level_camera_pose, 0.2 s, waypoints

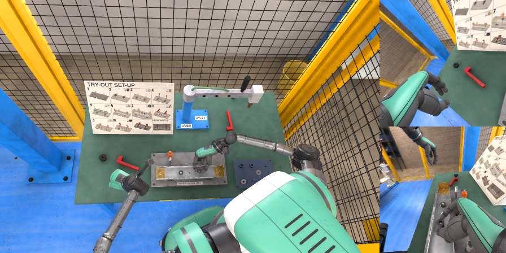R 149 1248 386, -14 74 -65, -98 0 21, 8, tips 16 31 124, 15 63 125, 7 44 65, -10 42 59, -22 40 53. L -191 1165 301, 0 100 0, 87 0 -49, 14, tips 15 -33 124, 23 -61 125, 7 -61 125, -10 -41 66, -21 -39 59. Base. Camera 1336, 7 89 44, 100 -8 0
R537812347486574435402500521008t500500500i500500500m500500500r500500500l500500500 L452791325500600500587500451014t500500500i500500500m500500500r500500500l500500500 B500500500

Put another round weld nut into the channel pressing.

R537813347486575435402500521000t501505499i500496499m500500501r500500499 L452791325500600500587500451013l500500499
